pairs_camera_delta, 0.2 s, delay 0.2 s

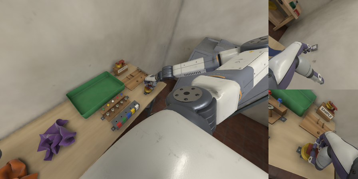R 112 -17 710, 0 63 77, -71 -54 45, 2, tips 18 35 105, 18 58 108, 7 45 63, -10 42 56, -22 42 51. L -633 113 -91, -85 -46 26, 52 -80 28, 96, tips 15 12 123, 21 -106 124, 4 -106 125, -13 -107 122, -28 -104 102. Base. Head -47 51. Camera 593, 0 -63 -77

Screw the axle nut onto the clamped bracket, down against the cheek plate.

R: position x=+2 y=+1 z=-1 rotation rx=+0.0 ry=+23.3 rz=+28.5 grip=-2 thumb thumb_x=+0 thumb_y=+4 thumb_z=-2 index index_x=+1 index_y=-6 index_z=-3 middle middle_x=+0 middle_y=+0 middle_z=+0 ring ring_x=+0 ring_y=+0 ring_z=+0 little little_x=+0 little_y=+0 little_z=+0 | L: position x=+0 y=+0 z=-1 | base forward=+0 left=+0 turn_left=+0.0
